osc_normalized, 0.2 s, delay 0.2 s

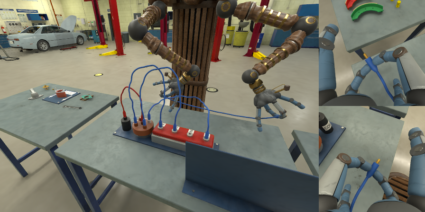R 442 -73 113, 22 -69 -69, -87 18 -47, 10, tips 0 -15 161, 123 0 174, 0 15 161, -116 0 176. L 454 636 113, 25 68 -69, 87 15 47, 11, tips 0 15 161, 116 0 177, 0 -15 160, -119 0 176. Base. Camera 1316 283 592, -79 -34 -51, -39 92 -2

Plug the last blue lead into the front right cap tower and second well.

[0.014, -0.005, 0.068, -0.129, -0.094, -0.069, 1.00, 0.000, 0.000, 0.000, -0.013, 0.000, 0.008, -0.001, -0.007, 0.000, 0.000, 0.000, 0.000, 0.012, 0.015, 0.062, 0.126, -0.076, 0.060, 1.00, 0.000, 0.000, 0.000, 0.000, 0.000, 0.000, 0.000, 0.000, 0.000, 0.000, 0.000, 0.000, 0.000, 0.000, 0.000]
